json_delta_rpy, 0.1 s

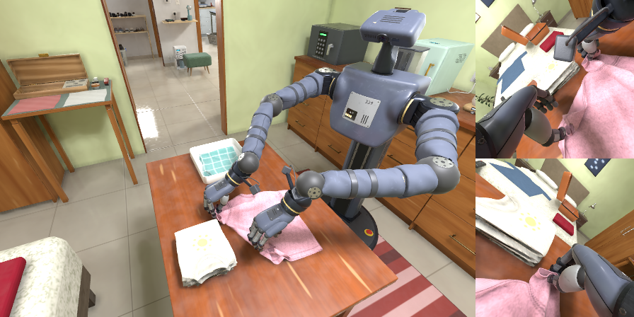R 781 -77 32, 15 -4 -99, 96 -24 15, 0, tips 15 40 125, 22 51 126, 4 47 126, -12 47 122, -28 49 109. L 721 123 78, -3 2 -100, -93 38 3, 44, tips 15 -17 124, 21 -76 125, 4 -76 125, -13 -77 121, -27 -79 109. Base. Camera 1035 407 679, -47 -65 -60, -81 59 0

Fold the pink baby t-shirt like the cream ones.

{"right": {"grip": 0.01}, "left": {"position": {"x": 0.3, "y": -1.5, "z": -9.8}, "rotation": {"roll": 0.4, "pitch": 1.1, "yaw": 1.6}}}
